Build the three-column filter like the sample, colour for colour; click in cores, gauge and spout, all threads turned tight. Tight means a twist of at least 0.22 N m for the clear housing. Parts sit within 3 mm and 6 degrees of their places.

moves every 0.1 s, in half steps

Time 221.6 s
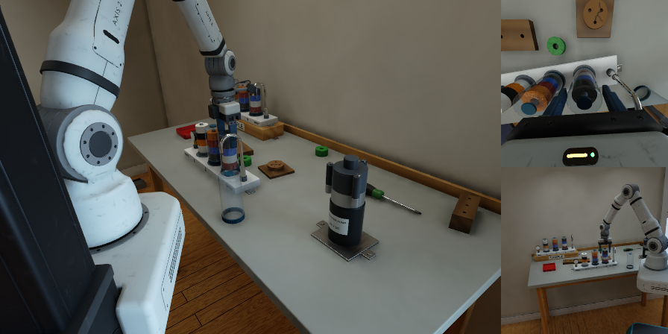C526 R477586469500600500558500418067e452457414

R499500498500430500500
R500500500500466500485
R500498500500486500500
hold
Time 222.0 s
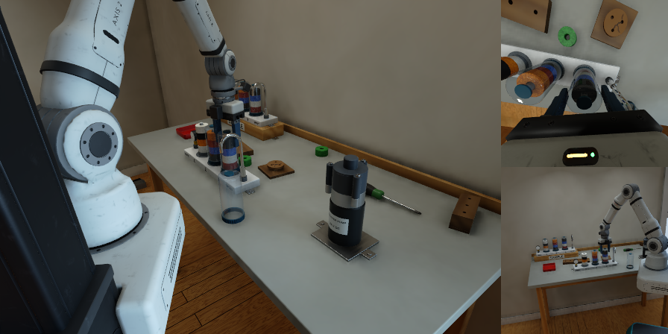C526 R477586469500600500577500436059e452457414

R500500500500508500500
R499500498500524500500
R499500498500558500500
R499500498500590500500
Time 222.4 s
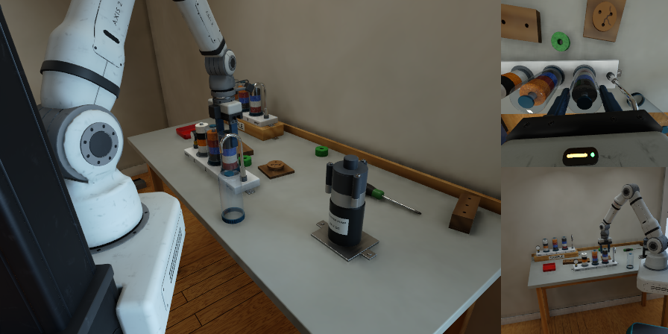C526 R477586469500600500555500416057e452457413

R499500498500606500500
R499500498500610500500
R499500498499612498500
R499500498499610498500
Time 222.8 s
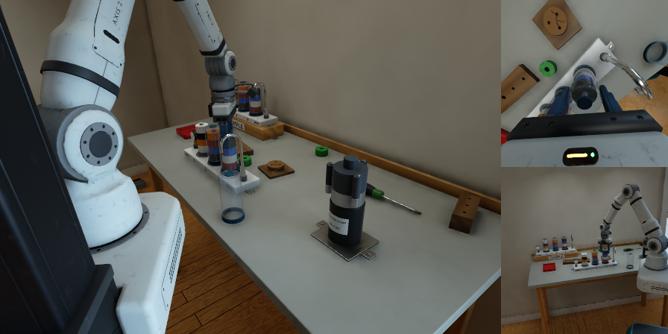C526 R477586469500600501477500403057e452457413

R499500498497610499500
R499500498497610499500
R499500498497610499500
R499500498497610499500
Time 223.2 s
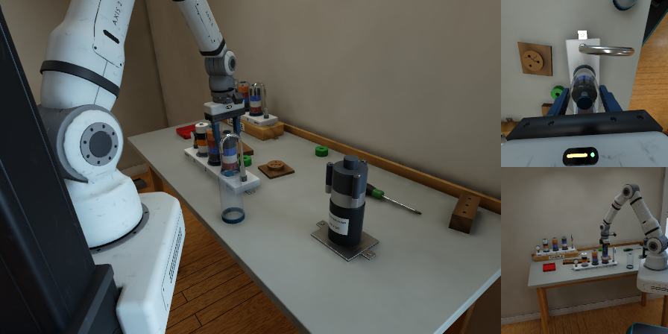C526 R477586469500600501414500449057e452457413

R499500498498610501500
R499500498498610501500
R499500498498610501500
R499500498498610501500
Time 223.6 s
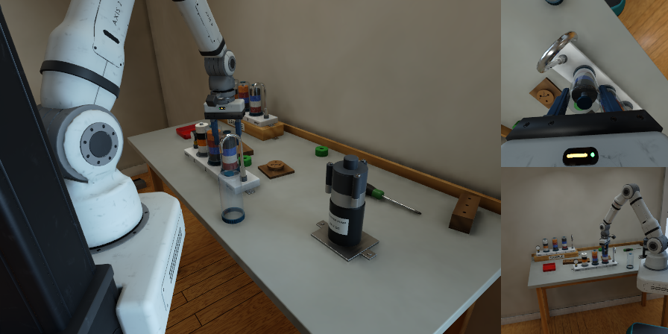C526 R477586469500600501404500526057e452457413

R499500498498610501500
R499500498498612501500
R499500498498612501500
R499500498498610501500
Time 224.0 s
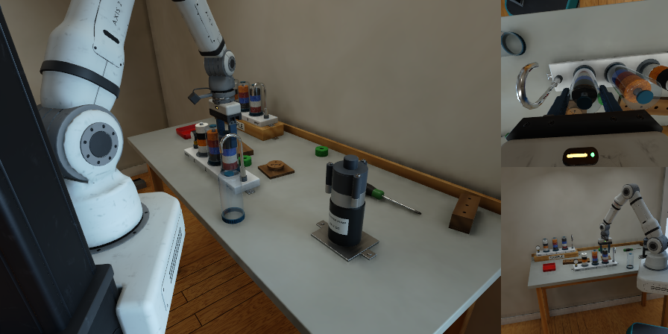C526 R477586469501600501453500588057e452457413

R499500498498610501500
R499500498498610501500
R499500498498610501500
R499500498498610501500
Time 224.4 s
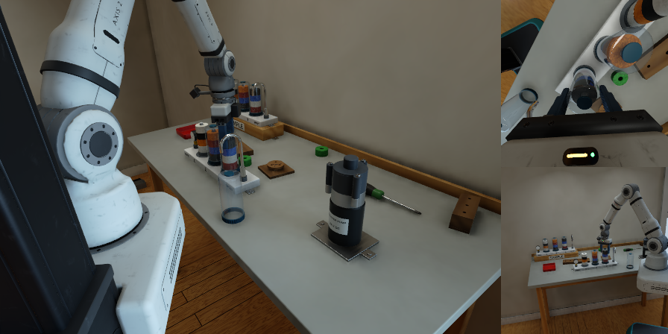C526 R477586469501600501531499595057e452457414

R499500498498610501500
R499500498499610503500
R499500498499610503500
R499500498498610501500
